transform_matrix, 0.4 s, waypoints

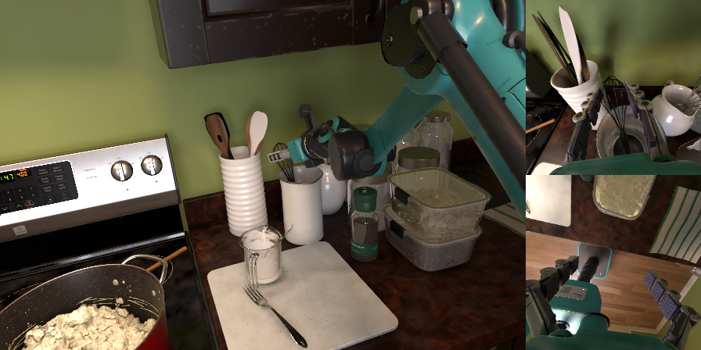R 479 -187 342, 0 0 -100, 0 -100 0, 116. L 906 98 227, 91 16 -38, 21 -97 9, 44. Camera 49 390 554, 89 -24 -39, -30 -95 -9
right matrix: 1.000 0.000 -0.002 0.479 0.000 -1.000 0.000 -0.187 -0.002 0.000 -1.000 0.342; gripper: 0.116
left matrix: 0.357 0.210 0.910 0.906 0.160 -0.974 0.161 0.098 0.920 0.088 -0.381 0.227; gripper: 0.044

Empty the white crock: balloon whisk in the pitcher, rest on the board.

right matrix: 1.000 0.000 -0.001 0.479 0.000 -1.000 0.000 -0.187 -0.001 0.000 -1.000 0.342
left matrix: 0.319 0.218 0.922 0.899 0.208 -0.966 0.156 0.108 0.925 0.142 -0.353 0.241; gripper: 0.034
